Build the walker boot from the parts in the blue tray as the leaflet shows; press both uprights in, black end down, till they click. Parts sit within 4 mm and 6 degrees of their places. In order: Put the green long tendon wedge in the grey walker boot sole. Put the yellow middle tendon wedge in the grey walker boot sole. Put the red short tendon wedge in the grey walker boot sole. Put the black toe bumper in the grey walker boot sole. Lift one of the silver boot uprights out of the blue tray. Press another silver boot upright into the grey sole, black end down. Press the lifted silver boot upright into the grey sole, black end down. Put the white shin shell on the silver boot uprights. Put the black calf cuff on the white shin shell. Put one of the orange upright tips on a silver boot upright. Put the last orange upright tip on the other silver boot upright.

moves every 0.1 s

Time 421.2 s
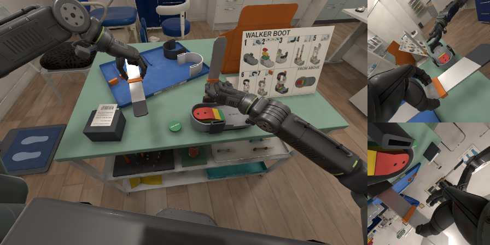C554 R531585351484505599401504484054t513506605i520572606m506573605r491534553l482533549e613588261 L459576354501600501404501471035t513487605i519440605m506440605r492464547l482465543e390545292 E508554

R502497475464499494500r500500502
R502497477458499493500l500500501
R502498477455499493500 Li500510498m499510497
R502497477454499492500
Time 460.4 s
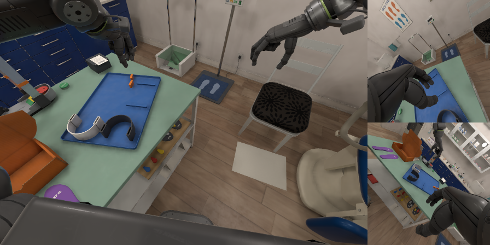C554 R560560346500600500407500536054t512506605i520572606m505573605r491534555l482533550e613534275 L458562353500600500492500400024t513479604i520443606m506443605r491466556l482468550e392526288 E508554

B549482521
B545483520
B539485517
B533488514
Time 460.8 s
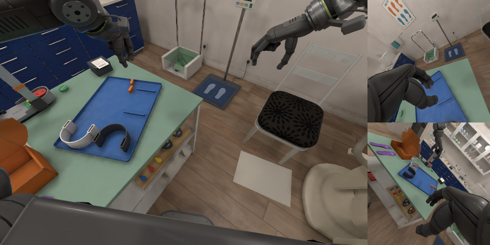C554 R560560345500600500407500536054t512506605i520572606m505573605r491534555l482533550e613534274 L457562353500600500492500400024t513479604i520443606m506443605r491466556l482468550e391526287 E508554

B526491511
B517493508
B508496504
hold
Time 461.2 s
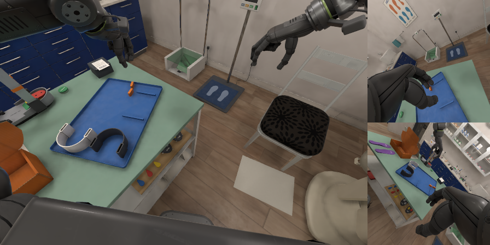C554 R559560345500600500407500536054t512506605i520572606m505573605r491534555l482533550e613534273 L457562352500600500492500400024t513479604i520443606m506443605r491466556l482468550e391526286 E508554

hold
hold
hold
hold
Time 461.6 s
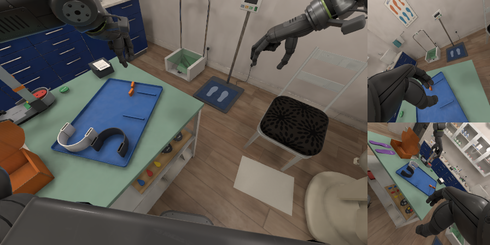C554 R560559346500600500407500536054t512506605i520572606m505573605r491534555l482533550e614534276 L458562353500600500492500400024t513479604i520443606m506443605r491466556l482468550e392526289 E508554

hold
hold
hold
hold
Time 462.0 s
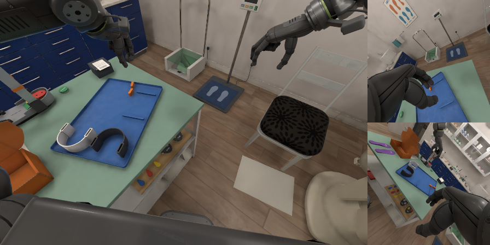C554 R560560346500600500407500536054t512506605i520572606m505573605r491534555l482533550e613534275 L458562353500600500492500400024t513479604i520443606m506443605r491466556l482468550e392526288 E508554

hold
hold
L499501501
L494506506
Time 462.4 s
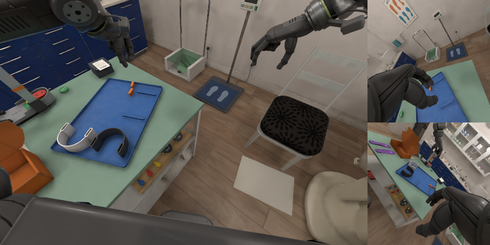C554 R560560346500600500407500536054t512506605i520572606m505573605r491534555l482533550e613534275 L457562353500600500492500400024t513479604i520443606m506443605r491466556l482468550e392526288 E508554

L488513514e499504501
L479524526e498508502
L471532536
L463540541
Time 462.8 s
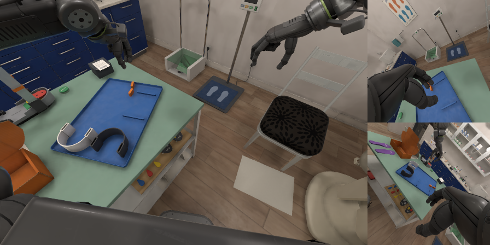C554 R560560346500600500407500536054t512506605i520572606m505573605r491534555l482533550e613534275 L452568361500600499492499400024t513479604i520443606m506443605r491466556l482468550e391528289 E508554

L456546541501499500500
L449549533501493500500
L444549523501486500500
L440547508501475500500
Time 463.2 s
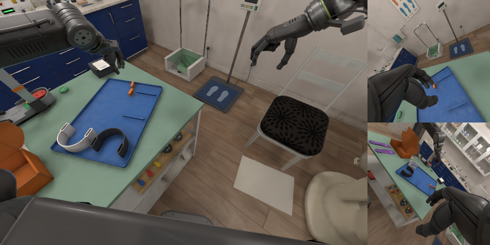C554 R560560346500600500407500536054t512506605i520572606m505573605r491534555l482533550e613534275 L437583372500600499498499400024t513479604i520443606m506443605r491466556l482468550e389535289 E508554

L438545495501466501500e488516488
L436542484501460501500e487515485
L435541476501458501500e486514482
L435540471501458501500
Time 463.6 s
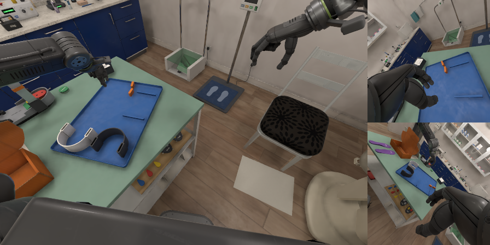C554 R560559346500600500407500536054t512506605i520572606m505573605r491534555l482533550e613534275 L417597369500600499536499407024t513479604i520443606m506443605r491466556l482468550e385541284 E508554

L435539469500458501500
L435539468500458501500
L435539468500457500500
L434539468500457501500
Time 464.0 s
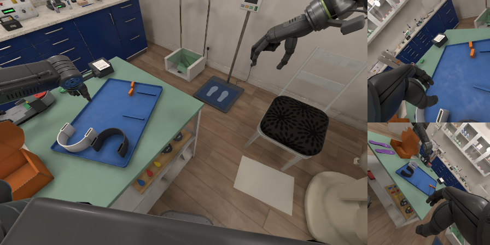C554 R560560346500600500407500536054t512506605i520572606m505573605r491534555l482533550e614534275 L397610360501600500574499433024t513479604i520443606m506443605r491466556l482468550e381546278 E508554

L434538468500457501500
L434538467500458501500
L434538467500458501500
L434538467500457501500e502508506
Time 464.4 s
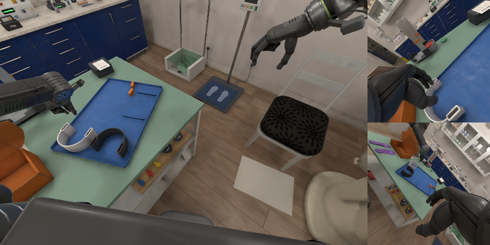C554 R560560346500600500407500536054t512506605i520572606m505573605r491534555l482533550e614534275 L376623350501600500596499473024t513479604i520443606m506443605r491466556l482468550e380550275 E508554

L435538468500458501500e506508513
L440537470500460501500e509508518
L447535474500464501500e511513519
L462532481501474502500
